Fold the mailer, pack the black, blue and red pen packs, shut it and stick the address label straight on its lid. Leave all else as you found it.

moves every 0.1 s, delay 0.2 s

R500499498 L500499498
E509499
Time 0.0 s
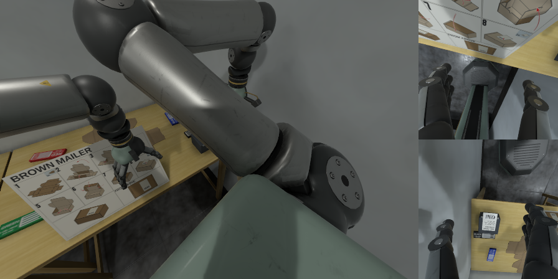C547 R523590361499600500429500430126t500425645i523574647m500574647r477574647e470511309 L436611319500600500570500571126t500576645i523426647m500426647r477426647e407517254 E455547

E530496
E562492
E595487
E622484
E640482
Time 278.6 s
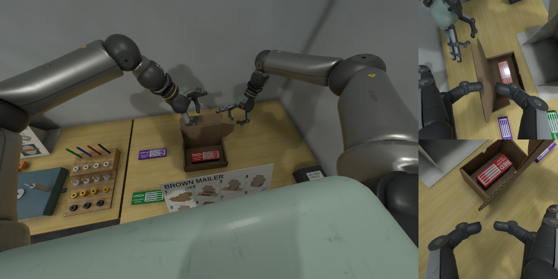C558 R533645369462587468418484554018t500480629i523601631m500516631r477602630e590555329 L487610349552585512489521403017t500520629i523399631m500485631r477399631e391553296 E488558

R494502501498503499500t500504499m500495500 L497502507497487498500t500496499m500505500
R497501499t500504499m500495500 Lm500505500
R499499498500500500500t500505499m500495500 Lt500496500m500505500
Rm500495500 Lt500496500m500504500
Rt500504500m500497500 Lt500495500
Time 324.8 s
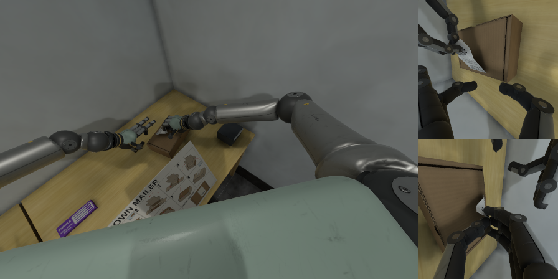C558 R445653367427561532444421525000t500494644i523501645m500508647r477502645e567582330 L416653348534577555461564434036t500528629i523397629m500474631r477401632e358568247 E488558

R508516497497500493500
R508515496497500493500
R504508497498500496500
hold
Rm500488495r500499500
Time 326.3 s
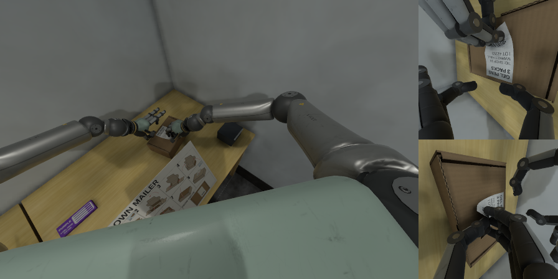C558 R449663365436572528434430529000t500494644i523501645m500508647r477502645e563582330 L426657369535575556461566436036t500528629i523397629m500474631r477401632e367573265 E488558

L506514505
Rt500504499m500490496 L503513501
Rt500501500m500497499 L501507499
Rt500500499m500501500r500501500 L500505498
R501500500t500499500i500501500
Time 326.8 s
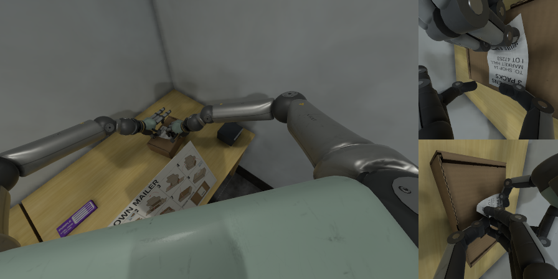C558 R449663365436572528434430529000t500494644i523501645m500508647r477502644e563582330 L429664375535574557461567437035t500526628i523397629m500474631r477401632e373578272 E488558

Ri500502500m500501500r500502500 Lt500503501
Rt500498500r500502500
Rt500496500i500503500m500503499r500503500 Lt500504502
Rt500495500i500503500
Rm500502500 Lt500505503
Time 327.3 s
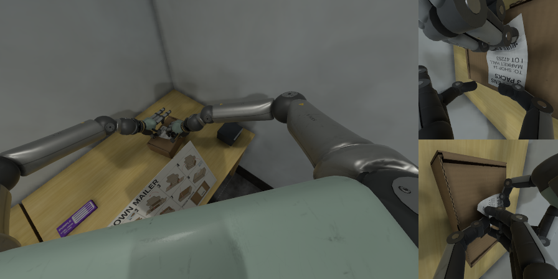C558 R449663365436572528434430529000t500494644i523503645m500510647r477503644e563582330 L429664375535575556460566436034t500525627i523397629m500474631r477401632e373578272 E488558

hold
Rt500495501i500502500m500501500r500502500
Rt500492501i500506501m500502500r500506501 Lt500505502
Rt500491502i500506502r500506502
R501499499t500492502i500506502m500501500r500505502 Lt500506502
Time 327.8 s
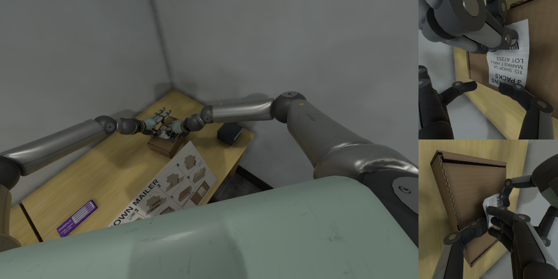C558 R449663365436572528434430529005t500489643i523506645m500512647r477506644e563582330 L429664375535575556460566436035t500526629i523397629m500474631r477401632e373578272 E488558

Rt500493501i500505501m500502500r500505501
Rt500494501i500505501m500502500r500505501
R502499499t500495500i500504500m500502500 Lt500506502
R509500496500500501500t500495500i500504500m500503500r500504500
R517501493501500502500i500503500m500503500r500503500e518500498 Lt500506502
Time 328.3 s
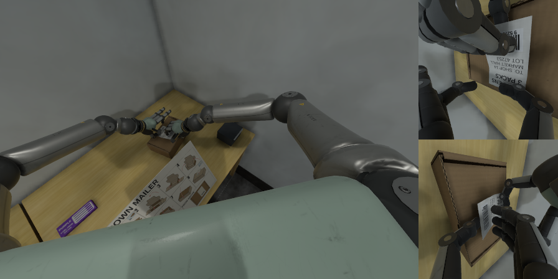C558 R449663365436572528434430529018t500479645i523514647m500515647r477514646e563582330 L429664375535575556460566436035t500527629i523397629m500474631r477401632e373578272 E488558

R526499491502500503500t500496500i500504500m500504500r500504500e528500496
R533495492502500504500t500497499e535499494 L498506497500500501500t500507502
R536491494502500505500t500497499i500505500m500505500r500505500e539496492 L498508497494499504500
R536488498502500505500t500501500i500503500m500503500r500503500e539494491 L497510497488497507500
R536484506502500505500t500499500i500505500m500505500r500505500e538491490 L497511496485497508500
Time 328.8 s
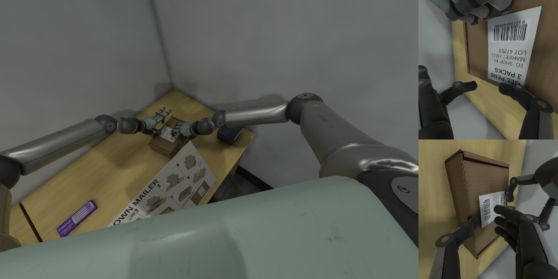C558 R460661361432567530438426527028t500474645i523520647m500519647r477519647e575582328 L429664375534576555460565435035t500527629i523397629m500474631r477401632e373578273 E488558

R536480513502500505500t500501500i500503500m500503500r500503500e536488489 L496511495483497509500
R536478518502500505500t500496500i500505500m500506500r500506500e533486489 L495511494483496509500t500508502
R536478519502500504500t500499500i500501500m500501500r500502500 L495510494484496509500
R537477521502500504500t500496500i500504500m500504500r500504500 L496509495484497509500
R534478519502500504500t500499500i500501500m500501500r500501500 L496509496484497509500t500505502
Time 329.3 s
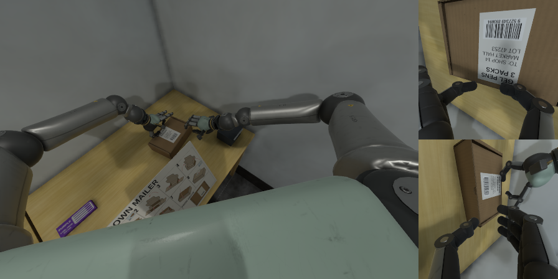C558 R478653365427560532445420524034t500474645i523525647m500525647r477525647e595576322 L428667374520592535457540419037t500528629i523398629m500474631r477401632e383573286 E488558

R521487511t500496500i500504500m500504500r500504500 L496509496484496509500
R506495503500500501500t500499500i500501500m500501500r500501500 L497508495484496509500t500504503
Rt500496500i500504500m500504500r500504500 L504506493490498505500t500504503
Rt500499500i500501500m500501500r500501500 L512504490t500504503
R498499498t500496500i500504500m500504500r500504500 L516504488t500503503
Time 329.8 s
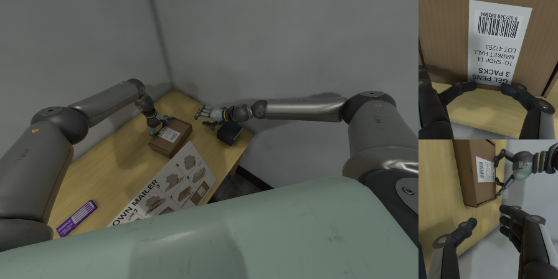C558 R491644373424556534449417523041t500470645i523529647m500529647r477529647e606571317 L426670372502600504459504409038t500530628i523398629m500474631r477401632e406571302 E488558

Rt500499500i500501500m500501500r500501500 L518504488t500502503
Rt500496500i500504500m500504500r500504500 L519504488
Rt500499500i500501500m500501500r500501500 L520504489t500501503e502500501
Rt500495500i500504500m500504500r500504500 L519504489e503501502
Rt500498500i500501500m500501500r500501500 L519504489t500501503
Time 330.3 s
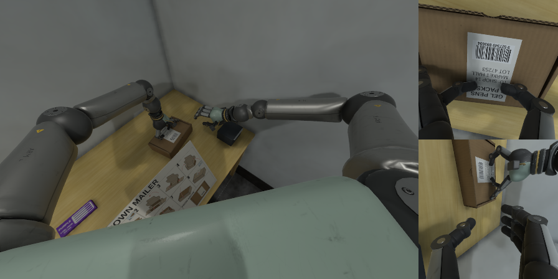C558 R491644373424556534449417523048t500467645i523532647m500532647r477533647e606571317 L435671368501600503459503409038t500530629i523398629m500474631r477401632e409572303 E488558

Rt500495500i500504500m500504500r500504500 L519504489t500501503
Rt500499500i500501500m500501500r500501500 L518503489t500501503
Rt500496500i500504500m500504500r500504500 L519504489t500501503
Rt500499500i500501500m500501500r500501500 L517500489
Rt500495500i500505500m500504500r500504500 L508482488
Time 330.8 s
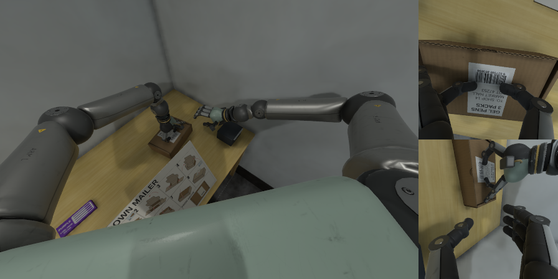C558 R491644373424556534449417523055t500463645i523535647m500535647r477535647e606571317 L445671364501600503459503409036t500528629i523398629m500474631r477401632e409572303 E488558

Rt500498500i500501500m500501500r500501500 L495464485501499500500e476480494
Rt500495500i500504500m500504500r500504500 L482461477504499499500t500499499e458473485
Rt500499500i500501500m500502500r500501500 L475469466506500497500t500499498e447475475
Rt500496500i500504500m500505500r500505500 L471477459506500497500e446485466
Rt500499500i500502500m500502500r500502500 L471479458506500497500t500499498e449491460
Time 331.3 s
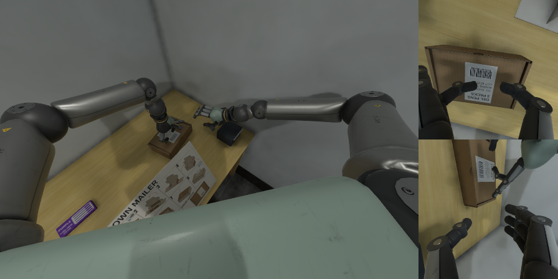C558 R491645373424556534449417523062t500459645i523539647m500539647r477539647e606571316 L444659355502600507460507409037t500529631i523398629m500474631r477401632e399565299 E488558

Rt500495500i500505500m500504500r500505500 L472480459506500496500e452493455
Rt500493500i500507500m500507500r500507500 L474482463506500497500e459491456
Rt500490500i500510500m500510500r500510500 L484489476504500498500e477494472
Rt500490500i500509500m500509500r500509500 Le494498492
hold
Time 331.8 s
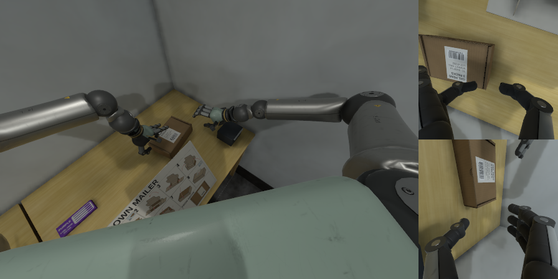C558 R491644373424556534449417523074t500454645i523546647m500546647r477546647e607571317 L430648335508598519461521410036t500527629i523398629m500474631r477401632e372558277 E488558

L501500501
hold
hold
R500498498
R501498498 L499499498
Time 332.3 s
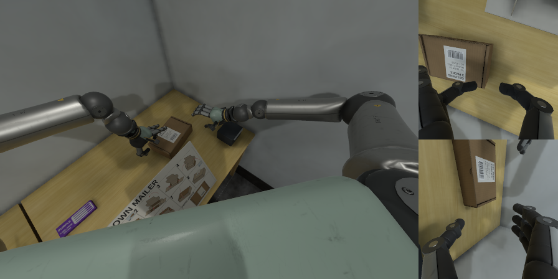C558 R491644373424556534449417523089t500446645i523553647m500553647r477553647e606571317 L429648334508598519461521410036t500527629i523398629m500474631r477401632e369558274 E488558

hold
hold
hold
L511507514497501501500
L522514528494502503500
L527517534494503504500
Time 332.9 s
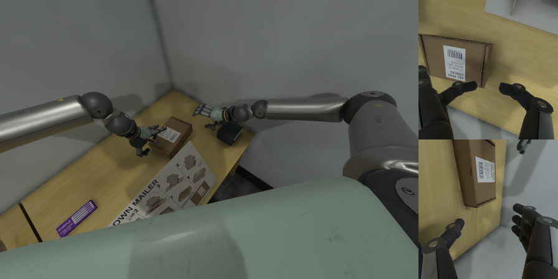C558 R492644373424556534449417523090t500445645i523553647m500553647r477553647e607571317 L429648334508598519461521410036t500527629i523398629m500474631r477401632e369558274 E488558

L527517534494502503500
L526517532494502503500
L524517530495502503500
L519519524497501502500
L515522518498500501500
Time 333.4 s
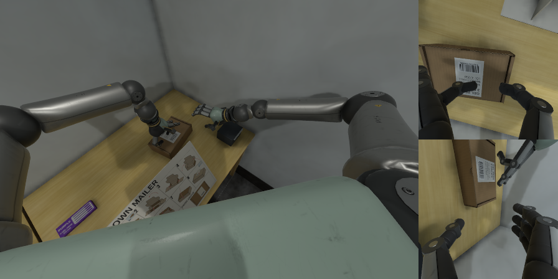C558 R491644373424556534449417523090t500445645i523553647m500553647r477553647e606571316 L442657351504600507456508410036t500527629i523398629m500474631r477401632e392562296 E488558

L510523511
L506521506
L503518502
L502513499
L504507496
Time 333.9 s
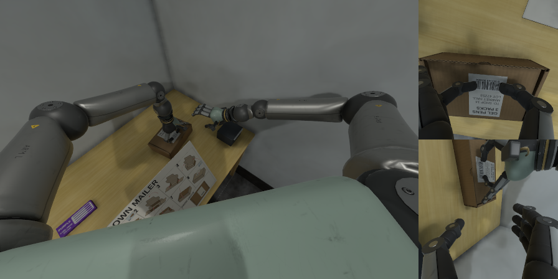C558 R491644373424556534449417523090t500445645i523553647m500553647r477553647e606571316 L449669360502600502456503410036t500527629i523398629m500474631r477401632e409568304 E488558

L506500494t500501501
L502482493
L494462492501500500500t500503501m500498500e481478497
L485460486503500499500t500503500m500497500e468477490
L479470477504500498500t500501500m500499500e459483482
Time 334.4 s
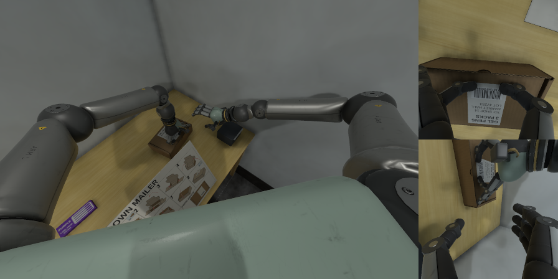C558 R491644373424556534449417523090t500445645i523553647m500553647r477553647e606571316 L451669359501600503455503411036t500528629i523398629m500474631r477401632e409569304 E488558

L477479473504500497500t500504500m500496500e458490477
L477481473504500497500t500501500m500499500
L478482474504500497500t500504501m500496501
L478483475504500498500t500501500m500499500
L478482475505500498500t500504502m500496502
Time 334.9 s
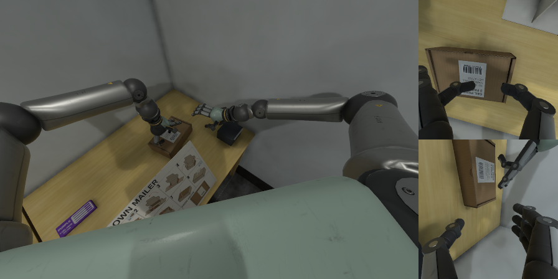C558 R492644373424556534449417523090t500445645i523553647m500553647r477553647e607571317 L442653349505599510456512411043t500531629i523398629m500470631r477401632e388560293 E488558

L479481474505500498500t500501501m500500499
L478482474504500498500t500504503m500497502
L478482474504500497500t500502501m500498502
L479482474504500497500t500506506m500494507
L480484476504500498500t500508510m500493510
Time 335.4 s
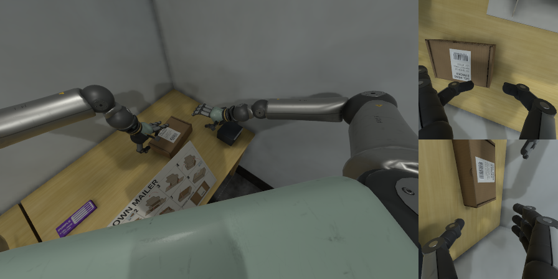C558 R492644373424556534449417523090t500445645i523553647m500553647r477553647e607571317 L430643335509598520456521413048t500534631i523398629m500468632r477401632e370556275 E488558

L488490485t500508511m500494510
L496496495m500495507
Lm500498503
hold
hold
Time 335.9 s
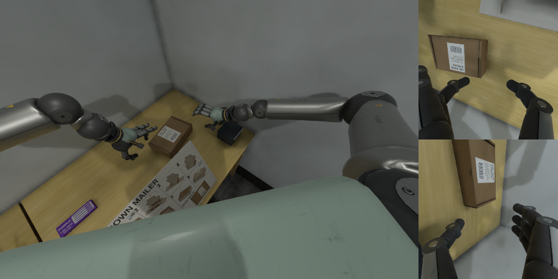C558 R492643373424556534449417523090t500445645i523553647m500553647r477553647e607571317 L422637327512596525457528414067t500543641i523398629m500458643r477401632e361554260 E488558

hold
hold
hold
hold
Lt500501500
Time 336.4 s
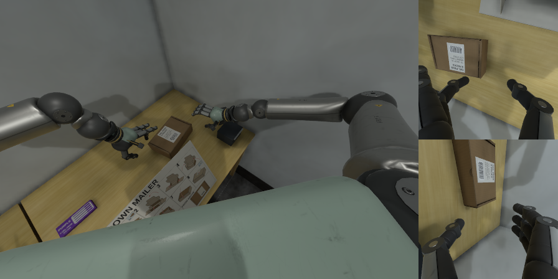C558 R492644373424556534449417523090t500445645i523553647m500553647r477553647e607571317 L422637326512596525457527414069t500544644i523398629m500457645r477401632e361554260 E488558

hold
hold
hold
hold
hold
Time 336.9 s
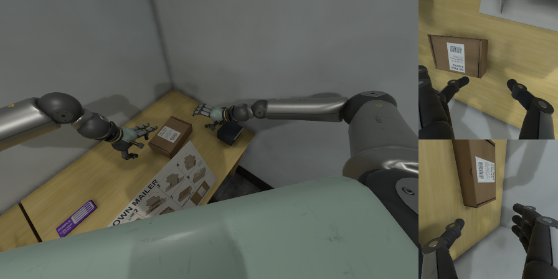C558 R492644373424556534449417523090t500445645i523553647m500553647r477553647e607571317 L422637326512596525457527414070t500544644i523398629m500457645r477401632e361554260 E488558

hold
hold
hold
hold
hold
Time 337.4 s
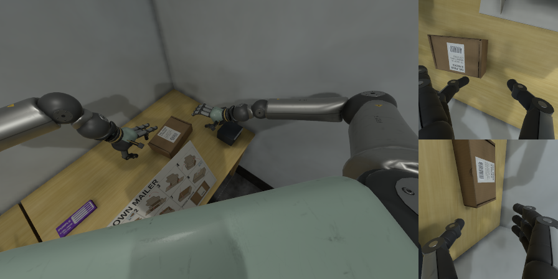C558 R492644373424556534449417523090t500445645i523553647m500553647r477553647e607571317 L422637327512596525457527414070t500545644i523398629m500457645r477401632e361554260 E488558

done
